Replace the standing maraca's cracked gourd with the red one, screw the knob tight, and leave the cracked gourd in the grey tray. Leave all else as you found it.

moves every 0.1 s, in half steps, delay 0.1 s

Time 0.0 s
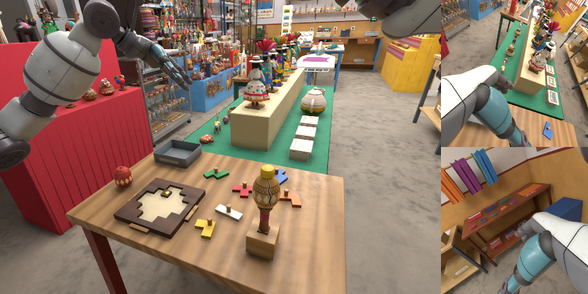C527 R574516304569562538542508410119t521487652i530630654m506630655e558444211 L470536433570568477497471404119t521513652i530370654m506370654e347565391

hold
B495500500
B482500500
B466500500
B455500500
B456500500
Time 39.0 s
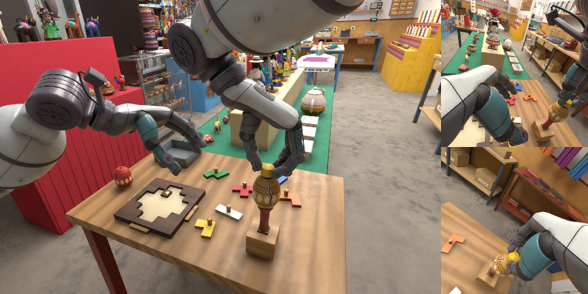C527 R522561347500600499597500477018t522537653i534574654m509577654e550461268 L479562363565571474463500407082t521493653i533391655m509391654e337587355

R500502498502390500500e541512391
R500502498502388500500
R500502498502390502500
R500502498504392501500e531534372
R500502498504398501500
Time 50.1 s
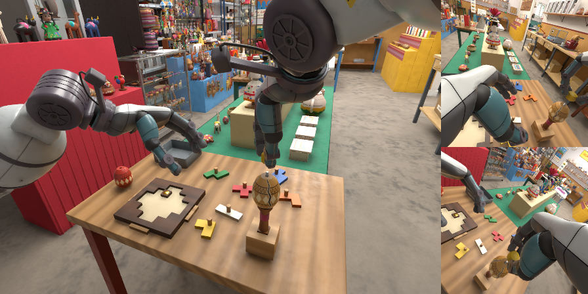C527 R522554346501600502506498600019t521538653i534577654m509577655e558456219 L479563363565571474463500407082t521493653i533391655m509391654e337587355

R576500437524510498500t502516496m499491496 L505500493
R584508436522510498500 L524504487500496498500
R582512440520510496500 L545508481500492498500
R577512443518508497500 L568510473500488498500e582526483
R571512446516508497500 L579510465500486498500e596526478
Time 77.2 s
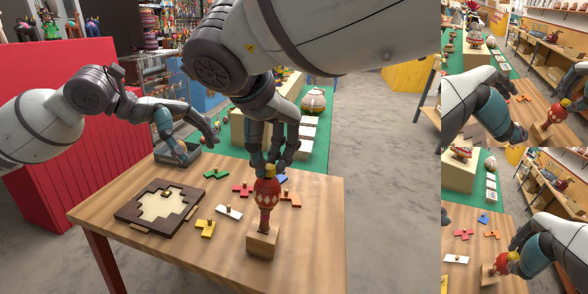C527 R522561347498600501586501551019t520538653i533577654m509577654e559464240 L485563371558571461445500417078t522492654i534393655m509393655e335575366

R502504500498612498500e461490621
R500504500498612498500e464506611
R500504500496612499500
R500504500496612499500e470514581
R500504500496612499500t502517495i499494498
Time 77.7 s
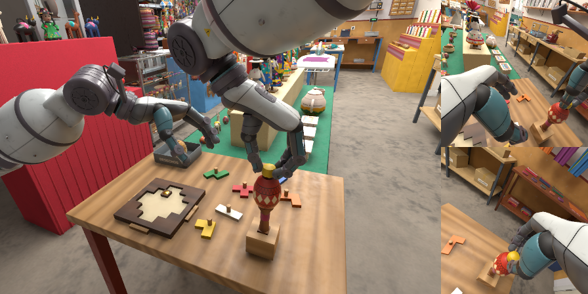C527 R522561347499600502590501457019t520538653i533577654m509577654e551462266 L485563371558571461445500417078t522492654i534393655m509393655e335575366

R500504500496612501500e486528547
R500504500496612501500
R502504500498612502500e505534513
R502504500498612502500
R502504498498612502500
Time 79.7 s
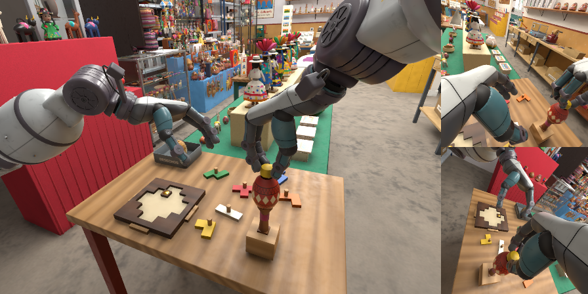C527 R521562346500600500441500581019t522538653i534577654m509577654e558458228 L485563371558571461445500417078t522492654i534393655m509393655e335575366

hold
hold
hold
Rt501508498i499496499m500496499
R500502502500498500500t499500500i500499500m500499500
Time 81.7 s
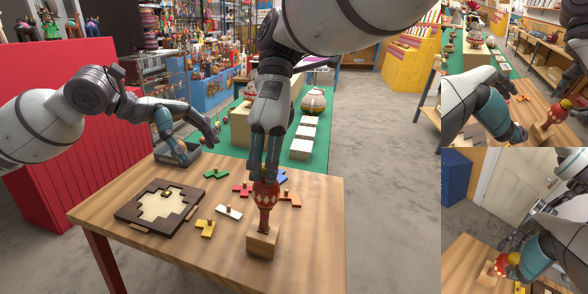C527 R522562346498600501466500406039t522528653i534588654m509588654e552471271 L485563371558571461445500417078t522492654i534393655m509393655e335575366

R500500502499388496500e482478522
R500498502499388496500
R498498500501388496500e493472495
R498498500501388496500
R500498500501390496500e510476464
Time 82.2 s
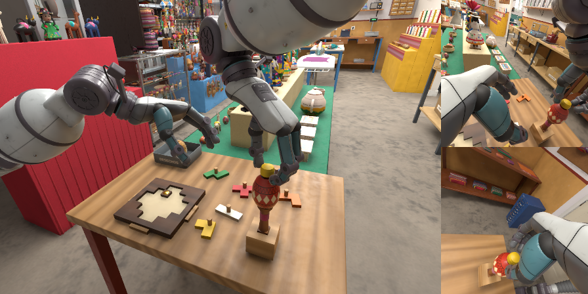C527 R522562347499600500560501420039t522528653i534588654m509588654e548465276 L485563371558571461445500417078t522492654i534393655m509393655e335575366

R500498500502390498500
R500498500502388498500e526486430
R500496502504388497500
R500500500504388499500e536500398
R498500498502388500500
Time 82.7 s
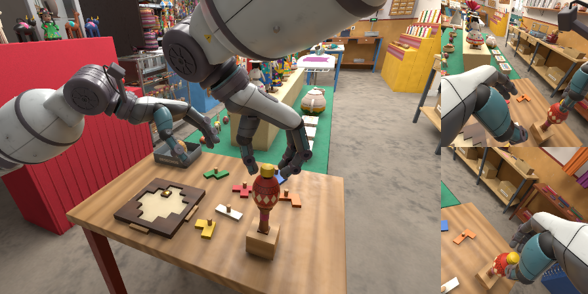C527 R522562347500600499600500504039t522528653i534588654m509588654e552461262 L485563371558571461445500417078t522492654i534393655m509393655e335575366

R498498498502388500500e541522370
R500496498504390501500
R500498498502394502500
R500498498502400502500e521536392
R498498500503408504500e509512417
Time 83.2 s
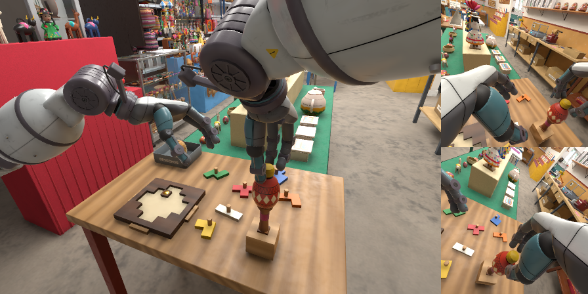C527 R521562347501600498554501584039t522528653i534588654m509588654e560464234 L486563371558571461445500417078t522492654i534393655m509393655e335575366

R498500500503414504500e489460453
R500496502505440503500e480442481
R500494502504472501500
hold
R500498500500500502500
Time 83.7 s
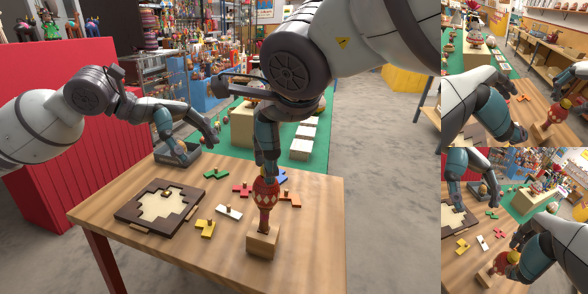C527 R521562347501600500505500600039t522528653i534588654m509588654e559459223 L485563371558571461445500417078t522492654i534393655m509393655e335576366

R502500500
hold
hold
hold
hold
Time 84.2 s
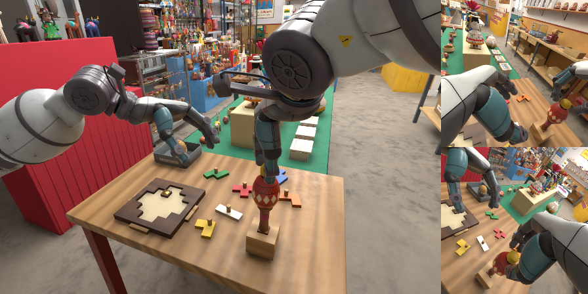C527 R521562347500600500506500600039t522528653i534588654m509588654e559459223 L485563371558571461445500417078t522492654i534393655m509393655e335575366

R498500500
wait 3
Rt500502500i500498500m500498500
Rt500504500i500496500m500495500
Rt500504500i500496500
Rt500504500i500496500m500495500
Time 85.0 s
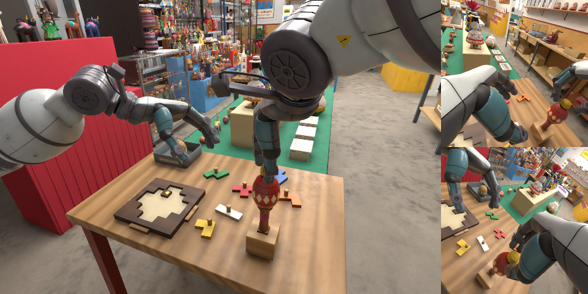C527 R521562347500600500506500600035t522530653i534586654m509585654e559459223 L485563371558571461445500417078t522492654i534393655m509393655e335575366

Rt500504500i500496500m500495500
Ri500496500m500495500
Rt499503500i500496500m500495500
Rt499504500i500496500m500495500
Rt500499500i500496500m500500499
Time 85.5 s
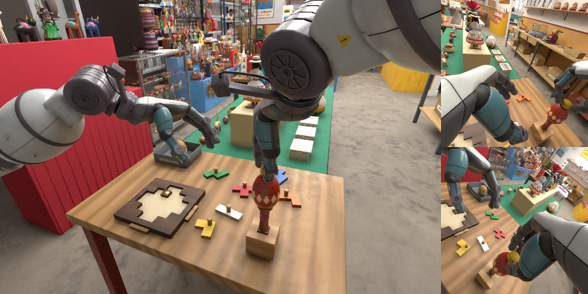C527 R521562347500600500506500600024t522535653i534579654m509578655e559459223 L485563371558571461445500417078t522492654i534393655m509393655e335575366

Ri500495500m500501499
Ri500498500
Rt500508498m500496499
Rt501514498i499498499m500494499
Rt501511498
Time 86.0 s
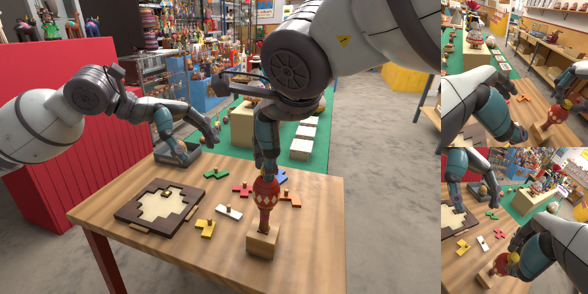C527 R521562347500600500506500600023t521534653i534575655m509578654e559459223 L485563371558571461445500417078t522492654i534393655m509393655e335575366

R500500498500504500500t501510498i499496498m499494498
R500500498500518500500t501511497i499494498m499493497
R500500500500538500500t501512497e507518507
R500500502500564500500m500493497e512532522
R502500502500584500500t501515496i499493498m500492497
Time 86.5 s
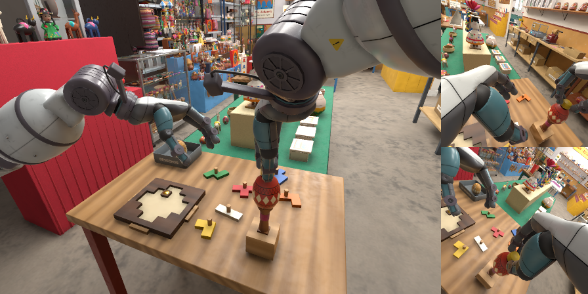C527 R521562346500600500518500598019t522537653i534576654m509577654e559460224 L485563371558571461445500417078t522492654i534393655m509393655e335575366

R500500502500596500500t501517495m500491497e491492583
R499500504500604498500i499493498
R499500504500610498500
R500500502500612498500e461474629
R500502500498610498500
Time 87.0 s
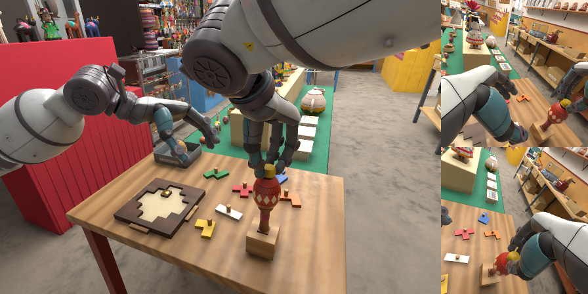C527 R521562347499600501586501552019t522538653i534576654m509577654e557459244 L485563371558571461445500417078t522492654i534393655m509393655e335575366

R500502500496610499500e460496615
R500500500496610499500
R500502500496612499500e469516587
R500502500496612501500
R500502500496610501500
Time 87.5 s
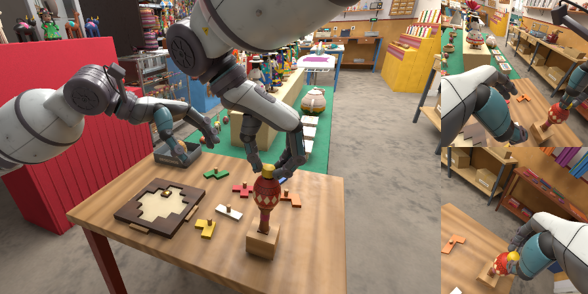C527 R522562347500600501591501458019t522538653i534576654m509577654e548458269 L485563371558571461445500417078t522492654i534393655m509393655e335575366

R500502500498610500500e491528538
R500502500498610500500
R500502500498612502500
R500502500498612502500e513526494
R500502500498612502500
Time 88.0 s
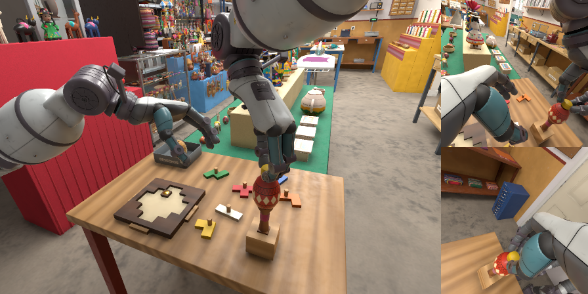C527 R522562346501600501516501401019t522538653i534576654m509577654e546464277 L485563371558571461445500417078t522492654i534393655m509393655e335575366

R502502500499610504500
R502502500501610504500e533520445
R502500500501612504500m499490496
R502500500503612504500
R500500502503612504500e535500404
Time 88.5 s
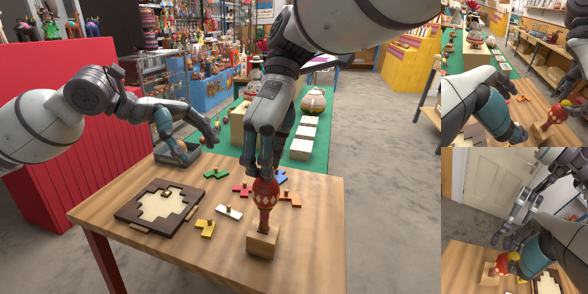C527 R522562346501600499428501431019t522538653i534576654m509577654e553468267 L485563371558571461445500417078t522492654i534393655m509393655e335576366

R500500500503610504500
R500500500503610504500
R500502500502612502500
R500500500502612502500
R500500500504606501500
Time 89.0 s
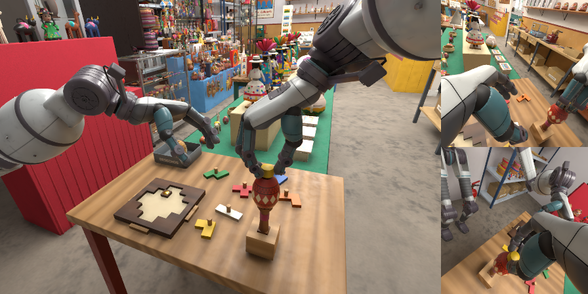C527 R521562346501600499402502521018t522538653i534576654m509577654e559465244 L485563371558571461445500417078t522492654i534393655m509393655e335575366

R500500500504600501500e484436434
R500500500504578501500
R500500500504542501500
hold
hold
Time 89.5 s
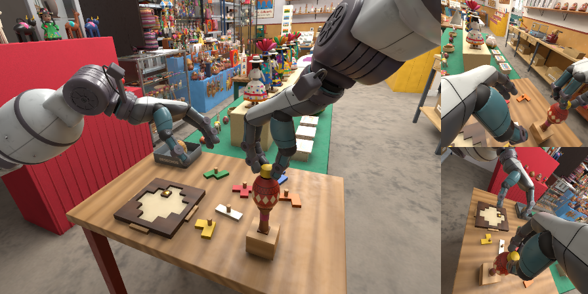C527 R521562346500600499441501581018t522538653i534576654m509577654e555451232 L485562371558571461445500417078t522492654i534393655m509393655e335575366

hold
hold
hold
R498500500500498500500t500508498i499496499m500495498
R500500500500496500500t500501500i500499500m500499500
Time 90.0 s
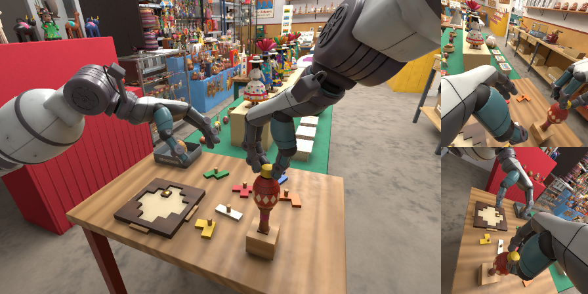C527 R521562346500600500442500581018t522538653i534576654m509577654e555451231 L485563371558571461445500417078t522492654i534393655m509393655e335575366

R500500500500490500500t500499500i500501500m500501500
R500502500500478500500
R500502500500450500500t500500499i500501500m500501500
R502502500500422500500t500499500i500501500m500501500
R502502502500402500500t500496500i500506500m500506500
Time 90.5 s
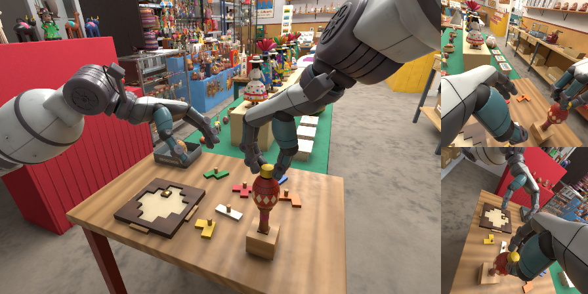C527 R521562346501600500428501569023t522535653i534577655m509579654e558457232 L485562371558571461445500417078t522492654i534393655m509393655e335575366

R501500504498392500500t500491500i500510500m500510500e502546587
R499500504498390500500t500493500m500508500
R498500502496388501500t500497500
R498500502498388498500e470504611
R498500502497388496500i499500500
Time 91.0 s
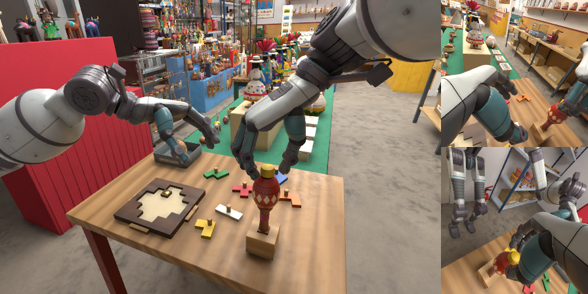C527 R522562346500600501401500484040t522527653i534587655m509588655e558468252 L486563371558571461445500417078t522492654i534393655m509393655e335575366

R500502500497388496500e463498596
R498500500497388496500m500499500
R500500500497388496500e466490567
R498498500497388496500
R498500500499390494500
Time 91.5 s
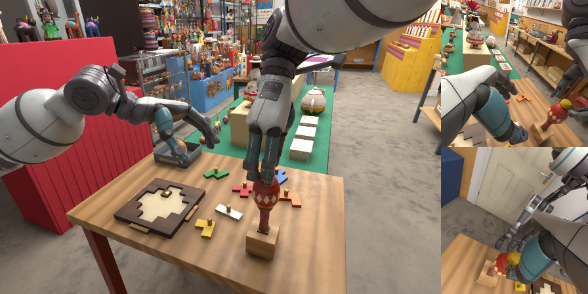C527 R522562346499600501459501409040t522528653i533587655m509588655e550467272 L485563371558571461445500417078t522492654i534393655m509393655e335575366

R500500500499390494500e478476524
R500498502499388496500
R500498500499388496500e495476493
R500498500501388496500
R500498500502388498500e511474459
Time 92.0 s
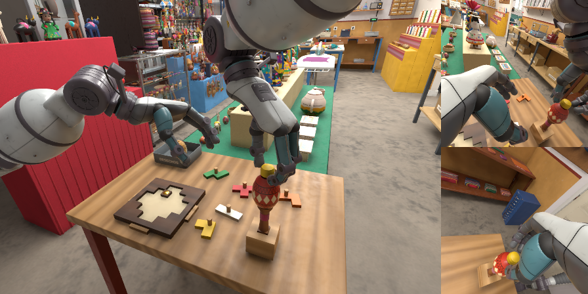C527 R522562347499600500553500415039t522528653i533587655m509587655e546462277 L485563371558571461445500417078t522492654i534393655m509393655e335575366

R498498500502388498500
R498498500502388498500e526484430
R500498500502388498500
R500500500502388500500e541504395
R500498498504388499500
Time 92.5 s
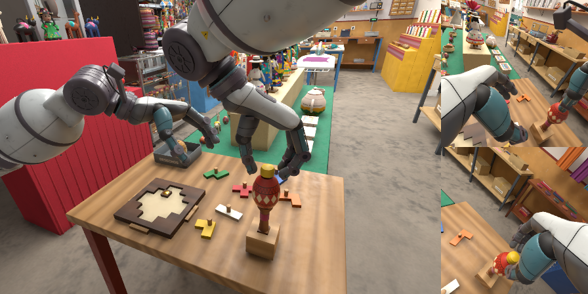C527 R522562347500600498600500497039t522528653i533587655m509587655e550457263 L485563371558571461445500417078t522492654i534393655m509393655e335575366

R499500496504388501500
R498498498504392501500e537530369
R498498498502396502500
R498498498502400502500
R498498500502406502500e504494424
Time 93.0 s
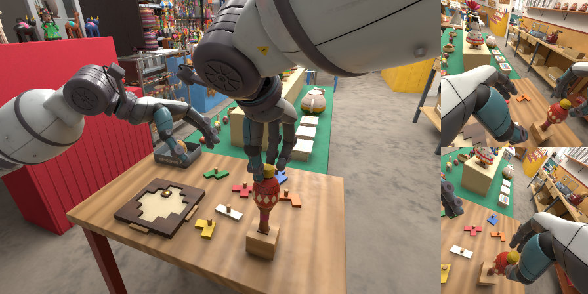C527 R521562346501600498560501580039t522528653i533587655m509587655e559461234 L485563371558571461445500417078t522492654i534393655m509393655e335576366

R498500498503414504500e481446465
R500496502503444504500e478440490
hold
hold
R502502498500500502500
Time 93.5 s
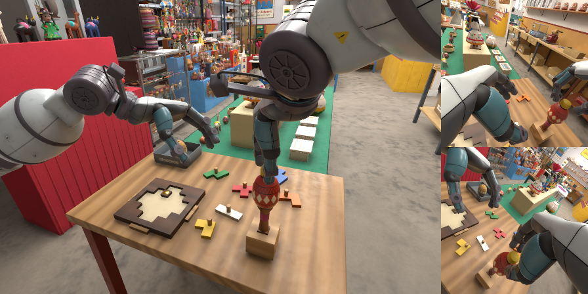C527 R521562347501600500506500600039t522528653i533587655m509587655e557454226 L485563371558571461445500417078t522492654i534393655m509393655e335575366

hold
hold
R498498500t500501500i500498500m500499500
Rt500505500i500495500m500495500
Ri500495500
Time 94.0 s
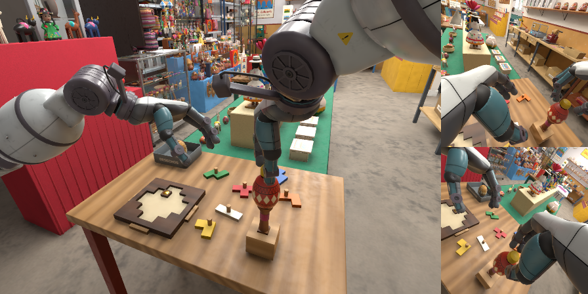C527 R521562346500600500506500600039t522528653i533587655m509587655e557454225 L485563371558571461445500417078t522492654i534393655m509393655e335575366

R500500500t500504500i500495500m500495500
Rt500504500i500495500m500495500
Rt500504500i500495500m500495500
Rt499504500i500494500m500495500
Rt499504500i500494500m500495500
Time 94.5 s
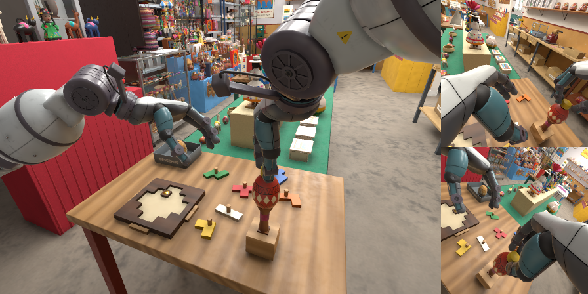C527 R521562346500600500506500600024t522535653i533579655m509579655e557454225 L485563371558571461445500417078t522492654i534393655m509393655e335575366

Rt500502499i500498499m500499499
Rt501510497i500497498m500497498
Rt502516496i499494498m500494497
Rt502517496i499492498m499492497
Rt501517496m499491497
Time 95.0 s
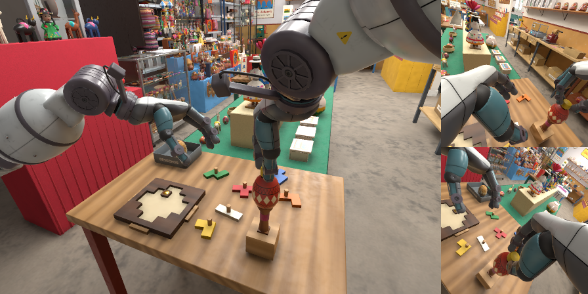C527 R521562346500600500506500600020t522537653i534576654m509577654e557454225 L485563371558571461445500417078t522492654i534393655m509393655e335575366

Ri498491497
hold
Rm500491496
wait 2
Rt502514496i499493498m500492497
R500500500500514500500
R500500500500532500500t501512497i499494498m500494498
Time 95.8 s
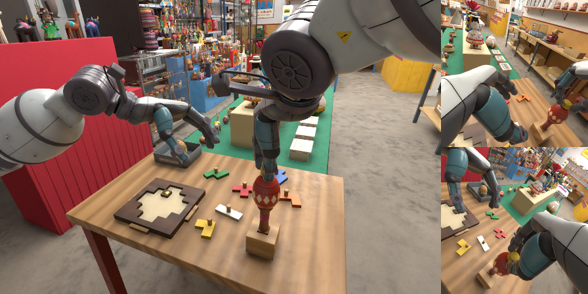C527 R521562346500600500507500600019t522537653i534576655m509577654e557454225 L485563371558571461445500417078t522492654i534393655m509393655e335575366

R500500500500556500500m500493497e516540509
R500500502502576500500t501514496i499493498m499492497
R502502502502594500500t502516495i499492497e498510567
R500500502500604498500t502517495m499491496
R498500502500608498500
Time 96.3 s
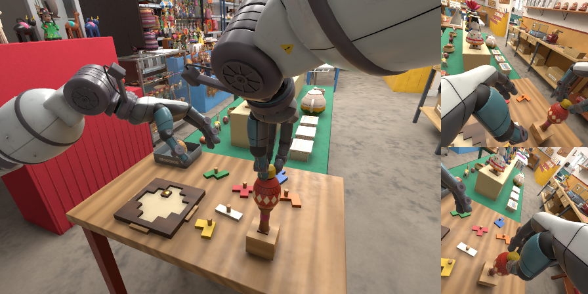C527 R521562346499600500556501583019t522537653i534575654m509577654e558458232 L486563371558571461445500417078t522492654i534393655m509393655e335575366

R498500502498610498500e459470630
R500502502498610498500
R500502500498610498500e457496620
R500500500496610499500
R500502500496612499500e466512592
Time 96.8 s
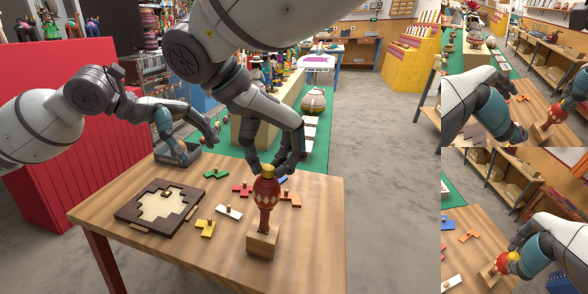C527 R522562347499600502600501492018t522538653i534575654m508577654e550453260 L485563371558571461445500417078t522492654i534393655m509393655e335575366

R500502500496612499500
R500502500496610501500e484532558
R500502500496610501500e497542539
R502502498496610503500
R500502500498610502500e506534513
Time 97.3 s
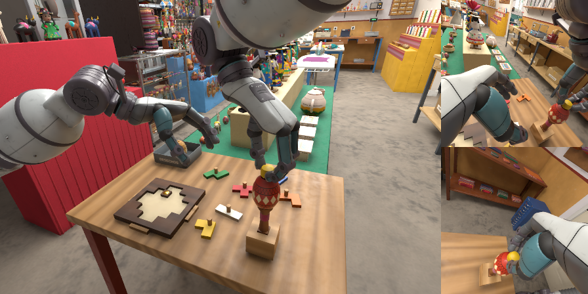C527 R522562346500600501549501413018t522538653i534575654m508577654e545459276 L485563371558571461445500417078t522492654i534393655m509393655e335575366

R500502500498612502500
R500500500498612502500e519526482
R500500500498610502500
R500502500499610504500e532522451
R500500500501612504500
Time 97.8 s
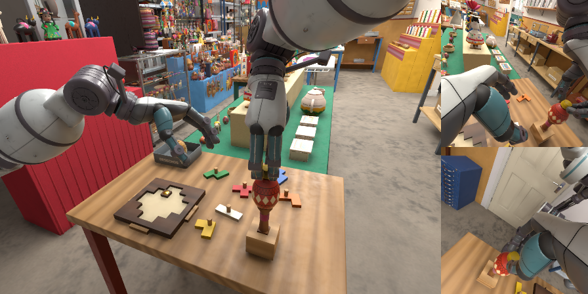C527 R522562346502600500465501406018t522538653i534575654m508577654e548466274 L485563371558571461445500417078t522492654i534393655m509393655e335575366

R502500500501612504500e538512420
R502500500503610504500
R502500500503610504500e536506398
R500500500503612504500
R500500500503612504500
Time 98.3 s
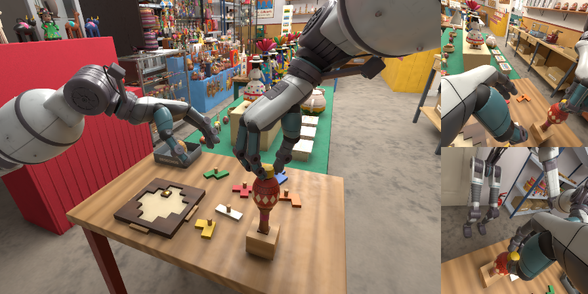C527 R521562346502600499401502486018t522538653i534575654m508576654e557467256 L485563371558571461445500417078t522492654i534393655m509393655e335575366

R500500498503612504500e514478392
R500500498505608503500
R500500498504600501500
R498500500504586501500e476428458
R498500500504552501500
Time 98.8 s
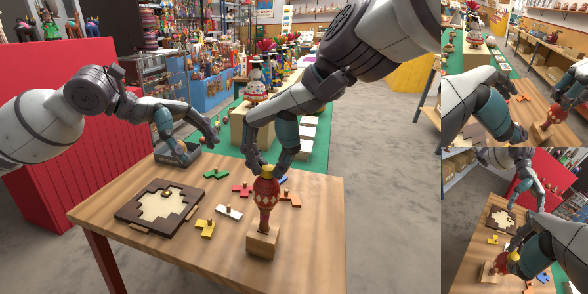C527 R521562346501600498429501571018t522538653i534575654m508576654e558458233 L485563371558571461445500417078t522492654i534393655m509393655e335575366

hold
R502502502502504500500
hold
hold
hold
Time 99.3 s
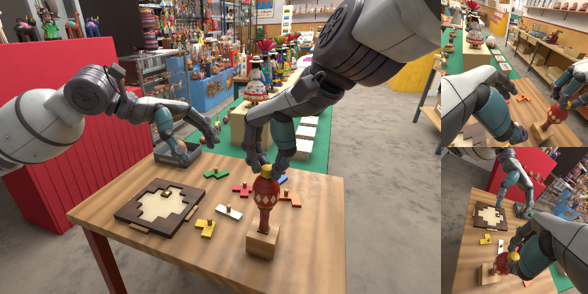C527 R521562346500600500442500581018t522538653i534575654m508576654e555451231 L486563371558571461445500417078t522492654i534393655m509393655e335575366

R500500500t501509498i499496499m500496499
R500500500500496500500t499500500i500499500m500499500
R502500500500490500500t500499500i500501500m500501500
R502502500500478500500
R502502500500450500500t500500499i500501500m500501500
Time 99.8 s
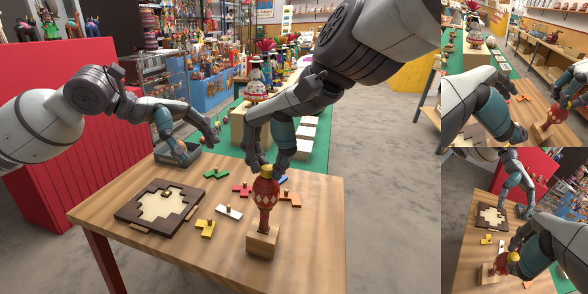C527 R521562346501600500437500578021t522536653i535576654m508578655e556452231 L485563371558571461445500417078t522492654i534393655m509393655e335575366

R500502500500422500500t500499500i500501500m500501500
R502502502500402500500t500495500i500505500m500505500e516566562
R501500504498392500500t500491500i500510500m500510499
R499500504498390500500t500493500i499509500m501508500e489530606
R496500503498388500500t500497500
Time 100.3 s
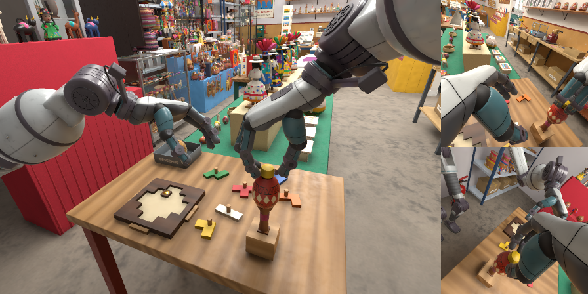C527 R522562346501600501401500513036t522529653i535584654m508586654e560466241 L486563371558571461445500417078t522492654i534393655m509393655e335575366

R498502500496388499500e470508613
R500498502497388496500t500501500
R500500502497388496500e463494594
R498500500497388496500
R498502500497388496500e464488570
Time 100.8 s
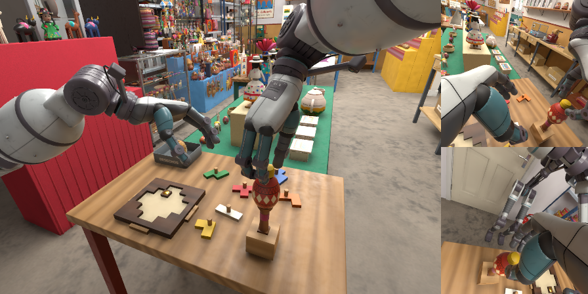C527 R522562346499600502434500425039t522528653i534587654m509588655e553468266 L485563371558571461445500417078t522492654i534393655m509393655e335575366

R498500500497388496500
R500500500499390494500e473484542
R500498500499390494500
R500498500499388496500e487478508
R500498502499388496500
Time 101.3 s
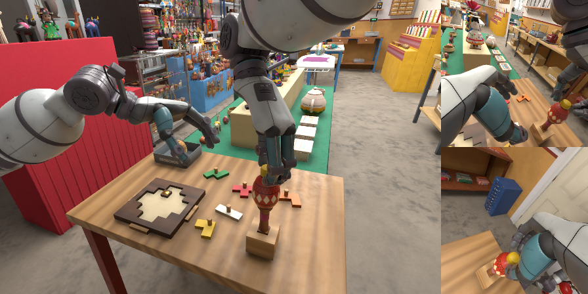C527 R522562346499600500525500403039t522528653i534587654m509588655e547465277 L485563371558571461445500417078t522492654i534393655m509393655e335575366

R500500500501388496500
R498498500502388498500e509472462
R498498500502388498500
R500498500502388498500e526484430
R500498498504388497500
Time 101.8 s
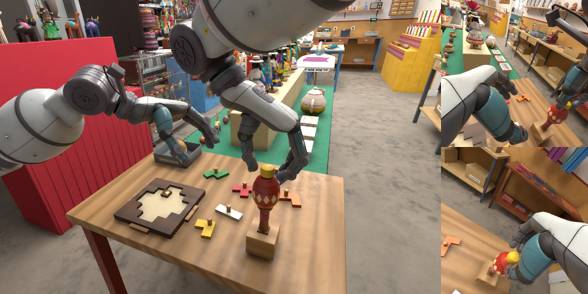C527 R522562347499600499595500468039t522528653i534587654m509588655e548458270 L485563371558571461445500417078t522492654i534393655m509393655e335575366

R500498500504388499500e538500395
R498498500502388500500
R498500498502388502500e543526370
R500498498502392502500
R501498496504396501500
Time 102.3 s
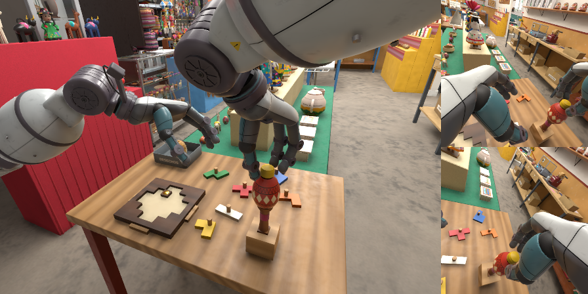C527 R521562347500600498579501561039t522528653i534587654m509588655e556458246 L485563371558571461445500417078t522492654i534393655m509393655e335575366

R500498498504400501500e521530392
R498500498503406504500e506502422
R496500501503414504500e481446465
R498496502503444504500
R500494502502478502500e487466496
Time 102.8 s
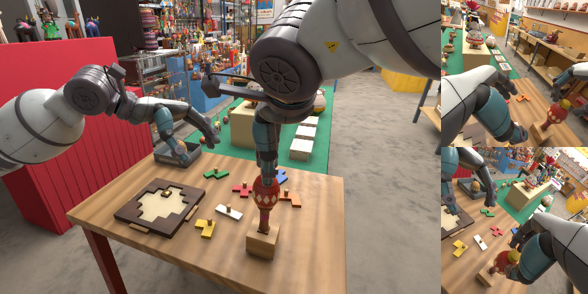C527 R521563346501600499510501600039t522528653i534587654m509588655e558458225 L486563371558571461445500417078t522492654i534393655m509393655e335575366

hold
hold
hold
hold
Rt500503500i500498500m500497500
